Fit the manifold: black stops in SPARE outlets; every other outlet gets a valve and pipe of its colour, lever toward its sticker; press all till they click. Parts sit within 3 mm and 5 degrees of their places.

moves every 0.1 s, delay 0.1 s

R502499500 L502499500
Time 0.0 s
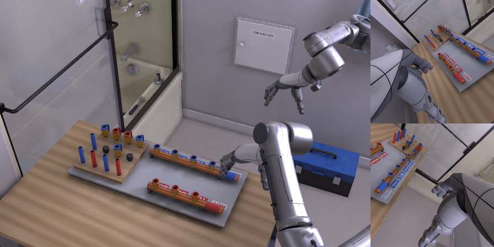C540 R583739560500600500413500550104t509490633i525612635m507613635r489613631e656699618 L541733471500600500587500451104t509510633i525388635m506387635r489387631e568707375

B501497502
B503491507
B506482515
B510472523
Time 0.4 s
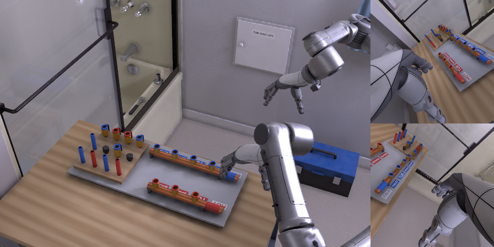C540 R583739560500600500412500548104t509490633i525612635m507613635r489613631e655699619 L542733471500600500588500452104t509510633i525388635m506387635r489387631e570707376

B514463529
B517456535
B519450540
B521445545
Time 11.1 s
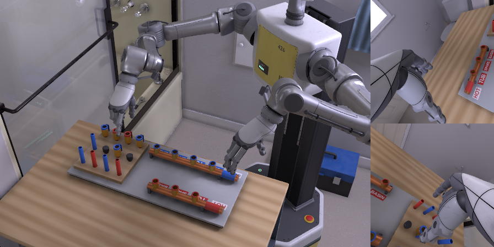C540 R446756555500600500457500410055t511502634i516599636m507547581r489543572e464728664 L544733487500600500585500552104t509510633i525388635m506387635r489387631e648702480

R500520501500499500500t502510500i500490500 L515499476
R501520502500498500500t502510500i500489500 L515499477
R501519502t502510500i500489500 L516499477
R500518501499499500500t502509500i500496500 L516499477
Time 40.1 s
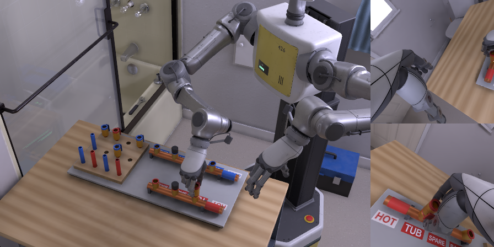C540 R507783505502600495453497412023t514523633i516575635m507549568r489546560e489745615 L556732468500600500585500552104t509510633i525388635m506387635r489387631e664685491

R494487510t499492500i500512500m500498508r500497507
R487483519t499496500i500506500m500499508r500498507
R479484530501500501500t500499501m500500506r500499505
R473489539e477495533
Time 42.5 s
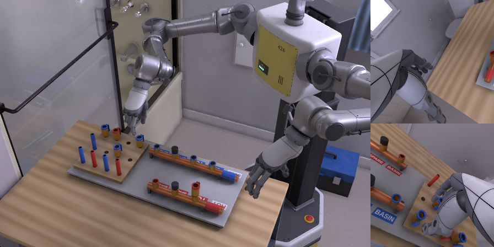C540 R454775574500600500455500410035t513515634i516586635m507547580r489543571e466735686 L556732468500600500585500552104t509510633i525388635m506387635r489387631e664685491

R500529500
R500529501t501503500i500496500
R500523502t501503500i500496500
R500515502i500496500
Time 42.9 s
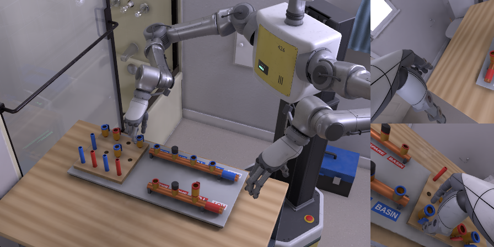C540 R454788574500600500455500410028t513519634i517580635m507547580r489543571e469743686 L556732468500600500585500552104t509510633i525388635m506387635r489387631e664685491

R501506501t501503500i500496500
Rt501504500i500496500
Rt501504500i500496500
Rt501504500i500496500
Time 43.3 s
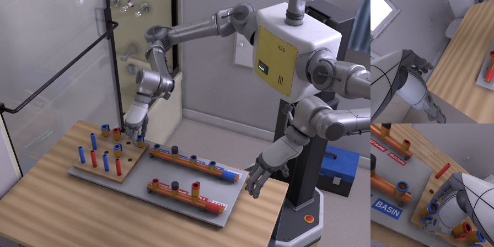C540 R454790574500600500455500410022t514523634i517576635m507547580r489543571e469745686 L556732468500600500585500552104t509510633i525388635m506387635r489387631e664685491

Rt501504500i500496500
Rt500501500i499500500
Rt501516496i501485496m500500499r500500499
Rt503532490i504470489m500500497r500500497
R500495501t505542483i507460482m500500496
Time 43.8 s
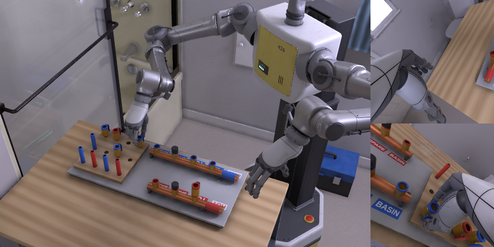C540 R454790574500600500455500410019t514525634i516574635m507547579r489543571e469745686 L556732468500600500585500552104t509510633i525388635m506387635r489387631e664685491

R501490501t504540484r500500497
R502481501t505542483i508460481m500500497r500500497
R503473500t504541483m500500497r500500497
R509466497t504541483m500500497r500500497
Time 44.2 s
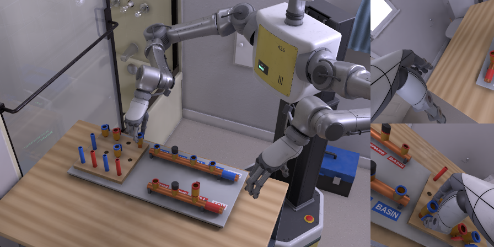C540 R454783574500600500455500410017t515527634i516573635m507547574r489544566e468741686 L556732468500600500585500552104t509510633i525388635m506387635r489387631e664685491

R518464493t504541483m500500497r500501497e493480488
R528467487t504541483m500500497r500501497
R537472483t504541483m500500497r500501497
R543479480t504541483m500500497
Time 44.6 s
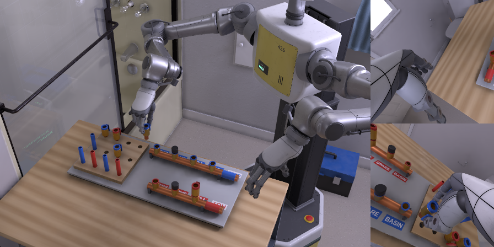C540 R466769568499600500455500411017t515527634i516573635m507547571r489545562e465735678 L556732468500600500585500552104t509510633i525388635m506387635r489387631e664685491

R545484479t504541483i508459481m500501498r500501498
R546489479t504541483m500501498
R546492479t504541483m500502499r500502499
R547496479t504541483m500501499
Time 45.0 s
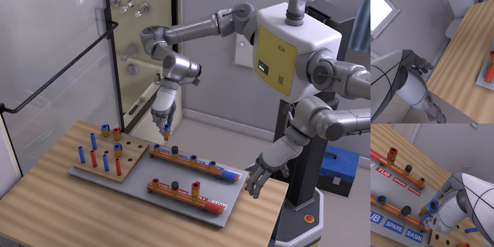C540 R483765560499600500455500411017t515527634i516573635m507548568r489546561e465735667 L556732468500600500585500552104t509510633i525388635m506387635r489387631e664685491

R548499478t504541483
R548504478t504541483e510506457
R546506479t503541483e512505458
R546507480t503541483e515507459
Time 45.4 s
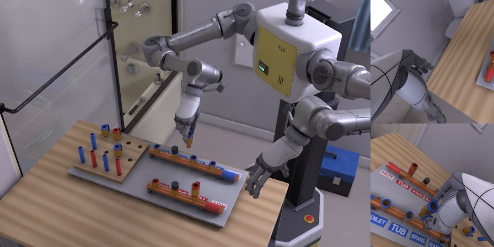C540 R504765550499600500455500411018t515527634i516573635m507549568r489547560e469737649 L556732468500600500585500552104t509510633i525388635m506387635r489387631e663685491

R544508480t503541483e517508460
R535511484t503541483
R526512490t503541483
R513509496t503541483
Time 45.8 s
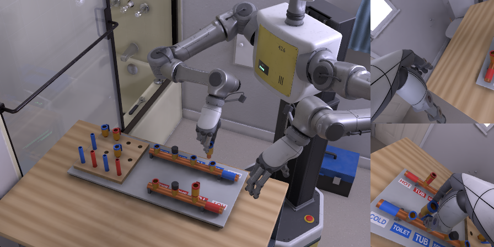C540 R521770542499600500455500410018t515527634i516573635m507549568r489547560e476740633 L556733468500600500585500552104t509510633i525388635m506387635r489387631e663685491

R505507500t503541483
R501503501t503541483
Rt503541483
Rt503541483
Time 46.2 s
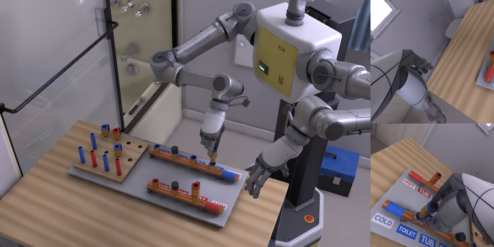C540 R523773541500600500455500410018t515527634i516573635m507549568r489547560e478743630 L556732468500600500585500552104t509510633i525388635m506387635r489387631e663686491

Rt503541483
R500499502t502541483
R500501503498500499500t502541483i508459480
R500503504497500499500t502541483
R500504504497500499500t502541483
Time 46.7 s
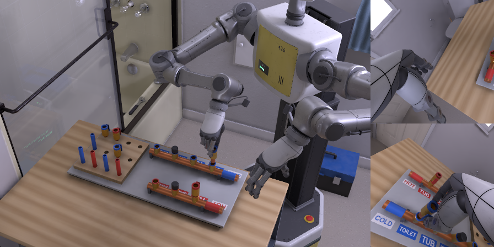C540 R523774541501600499455499410018t515527634i516573635m507549568r489547560e477743631 L556732468500600500585500552104t509510633i525388635m506387635r489387631e663685491

R500505503t502541483
R500505501t502541483
R500505501t502541483
R500505501t502541483
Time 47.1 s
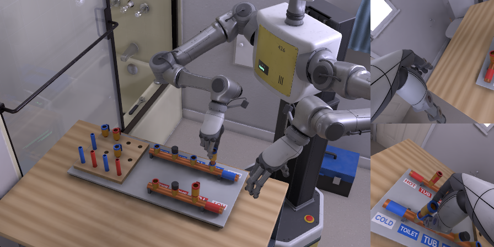C540 R523776542501600497455498410018t515527634i516573635m507549568r489547560e477746633 L556732468500600500585500552104t509510633i525388635m506387635r489387631e663685491

R500504502t502541483
Rt502541483
Rt501541483
R501500501t501541483
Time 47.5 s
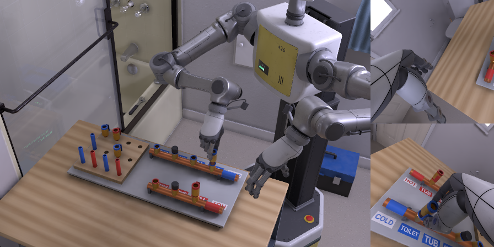C540 R523777542501600497455498411018t515527634i516573635m507549568r489547560e478747634 L556732468500600500585500552104t509510633i525388635m506387635r489387631e663685491

Rt501541483
R501501501t501541483
R500506501t501541483
R500512502t501541483
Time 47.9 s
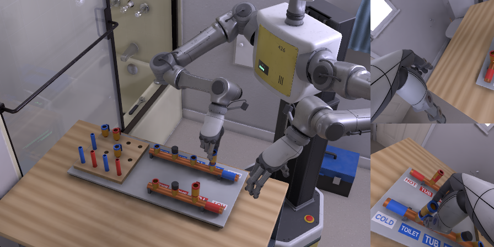C540 R523778541501600497455498411018t515527634i516573635m507549568r489547560e478747634 L556732468500600500585500552104t509510633i525388635m506387635r489387631e663686491

R500514502t501541483
R500515501t501541483
R500517501t501541483
R500518502t505542483i507460482
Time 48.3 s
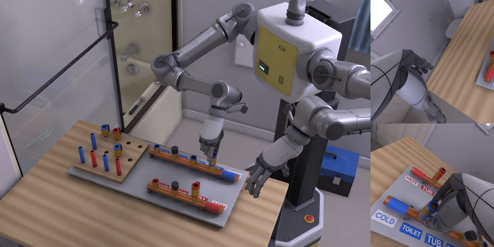C540 R523782542501600496456497411018t515527634i516573634m507549568r489547560e479750635 L556732468500600500585500552104t509510633i525388635m506387635r489387631e663686491

Rt505542482e501506503
R501512501t505541483
R501506501t505541483i507460482
R501502501t505541483
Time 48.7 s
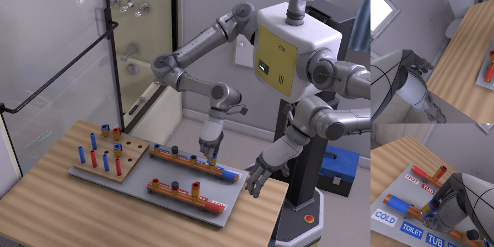C540 R523783542501600496455497411017t515527634i517573635m507549568r489547560e479751635 L556732468500600500585500552104t509510633i525388635m506387635r489387631e663686491

R501502501t505541483
Rt505541483
Rt505541482
Rt505541482
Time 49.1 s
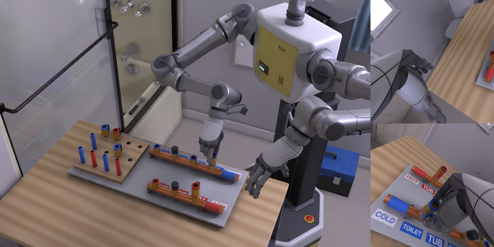C540 R523783542501600496455497411018t515527634i516573634m507549568r489547560e478750635 L556732468500600500585500552104t509510633i525388635m506387635r489387631e663686491

Rt503530490i505471490
R501502501500500500500t500509498i501491498
Rt500499500i500501500
R501501501
hold
R500499501t500500499i500500499
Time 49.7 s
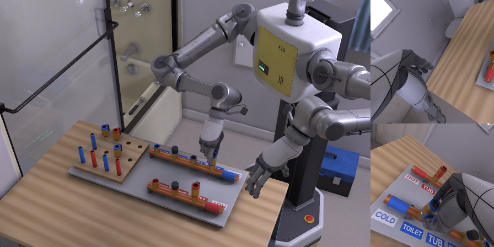C540 R523783542501600496455497411021t514525634i516575635m507549568r489547560e479750635 L556732468500600500585500552104t509510633i525388635m506387635r489387631e663686491

R500497501t500498500i500503500
R500494502t499492500i500508501m500499504r500498503
R496490503t498489500i500512501m500499506r500497507
R485487505t498492500m500500506r500497507
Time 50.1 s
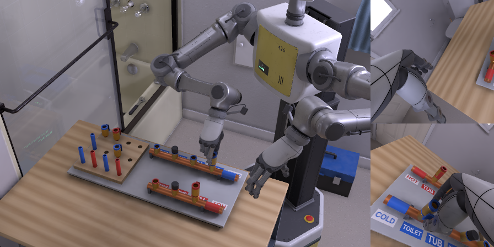C540 R522782542501600496455497411028t514520634i516581635m507548569r489546562e478749635 L556732468500600500585500552104t509510633i525388635m506387635r489387631e663686491

R473485507t499497500i500504500m500500507r500499506
R460488510m500500506r500500504
R450492513i500499500m500499505r500500503e484484532
R447494514501500501500t500501500m500499503r500500502
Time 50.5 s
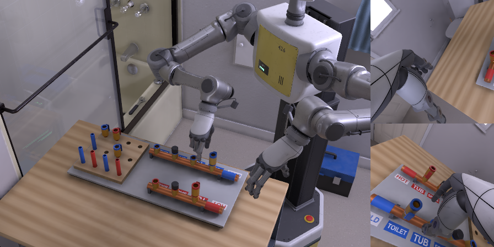C540 R509777545501600497455498411036t513515634i516587635m507548578r489544569e472744646 L556732468500600500585500552104t509510633i525388635m506387635r489387631e663685491

R446494514
R447495513r500500501
R446496513500500500500
R446497514
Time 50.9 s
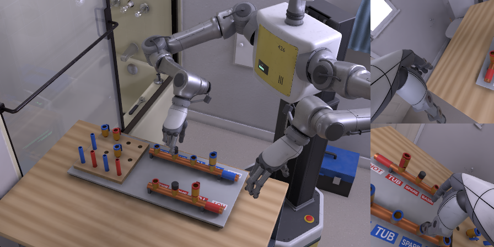C540 R488775549500600498456498410035t513515634i516586635m507547580r489544571e468739656 L556732468500600500585500552104t509510633i525388635m506387635r489387631e664685491

R446497514501500500500
R446497514
R447497513500500501500
R447497513500500501500e497488513
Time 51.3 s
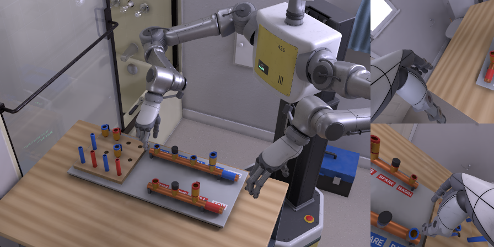C540 R461774555501600499456500410035t513515634i516586635m507547580r489544571e465733668 L556732468500600500585500552104t509510633i525388635m506387635r489387631e664685491

R448497513e497487508
R452499513
R460501511
R475501507
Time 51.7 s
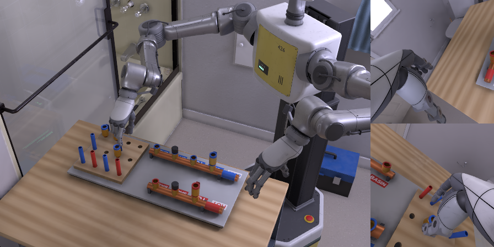C540 R439774560501600500456500410035t513515634i516586635m507547580r489544571e464729671 L556732468500600500585500552104t509510633i525388635m506387635r489387631e664685491

R489501504
R497501502
hold
hold
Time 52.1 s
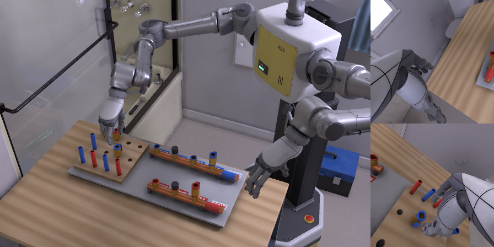C540 R434774561500600499456500410035t513515634i516586635m507547580r489544571e464729671 L556732468500600500585500552104t509510633i525388635m506387635r489387631e664685491

R501501502t500498500
R501510502501500501500t500502500i500496500
R501521502t500503500i500495500
R501528502i500495500
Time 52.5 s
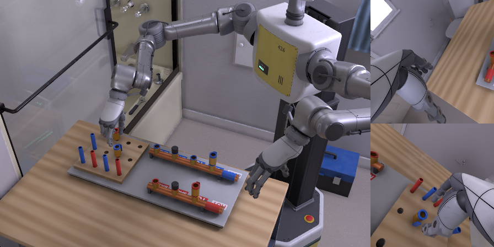C540 R434779561500600500456500410033t513516634i516583635m507547580r489544571e465732671 L556732468500600500585500552104t509510633i525388635m506387635r489387631e664685491

R500529502t500503500i500495500
R500523502t500503500i500495500
R501515501i500495500
R501506501t500503500i500495500
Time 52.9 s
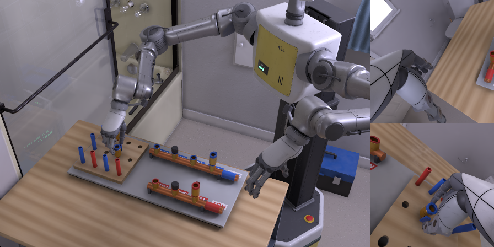C540 R434789561500600500456500410027t513519634i516578635m507547580r489544571e466737671 L556732468500600500585500552104t509510633i525388635m506387635r489387631e664685491

R500501502t500504500i500495500
R500499502i500495500
Rt501504500i500495500
Rt499500500i500498500
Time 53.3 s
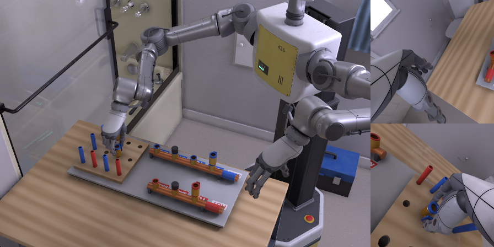C540 R434790561499600500456500410022t514522634i516574636m507547580r489544571e466738671 L556732468500600500585500552104t509510633i525388635m506387635r489387631e664685491

Rt501516497i502484495m500500499r500500498
Rt503531491i505469488m500500497r500500497
Rt505543483i508460480m500500496r500500497
R500495501t505542483r500500497
R501490501t505542483i508460480m500500497r500500497
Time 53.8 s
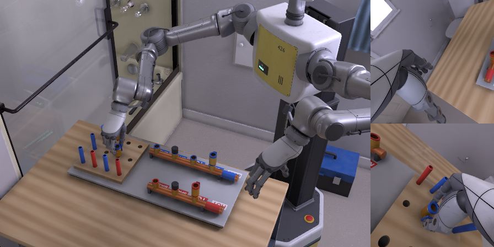C540 R434790561499600500456500410018t514525634i516571635m507547577r489544569e466738671 L556732468500600500585500552104t509510633i525388635m506387635r489387631e664685491

R502481501t504542483m500500497r500500497
R504474501t504541483i508459480m500500497r500500497
R512471499t504541483m500500497r500501497e496483498
R522473497t504541483m500500497r500501497
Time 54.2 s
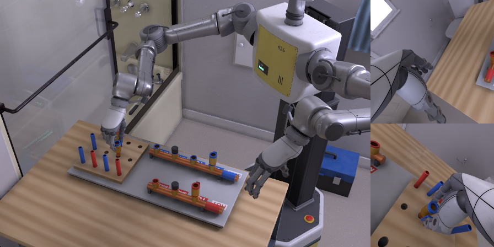C540 R435783561499600500456500410017t515526634i516572635m507547574r489544565e465735671 L556732468500600500585500552104t509510633i525388635m506387635r489387631e664685491

R535478495t504541484m500500497r500501497
R544481493t504541484m500500497
R548482492t504541484m500501498r500501498
R549482492t504541483m500501498
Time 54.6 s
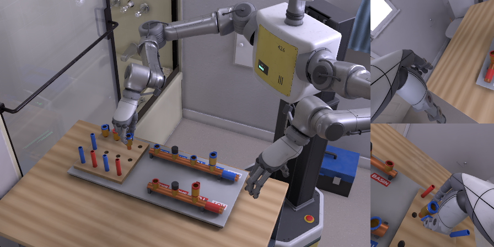C540 R451773558499600500456500410017t514526634i517572635m507547569r489545561e464731670 L556732468500600500585500552104t509510633i525388635m506387635r489387631e664685491

R549483492t504541483m500501499r500502499
R549484492501500499500t504541483m500501499
R550485492t504541483
R550488492t504541483e502496475
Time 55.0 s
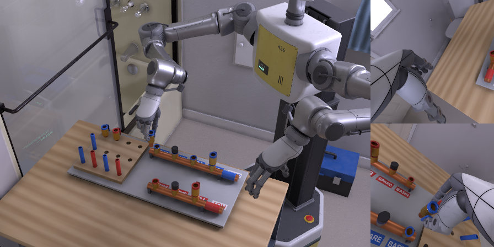C540 R472766554499600501456500410018t515526634i517572635m507548568r489547560e465730662 L556732468500600500585500552104t509510633i525388635m506387635r489387631e664685491

R550493492500500500500t504541483e503499474
R550498492t504541483e505504472
R548506493t504541483e507509472
R542512494t504541483e508511475
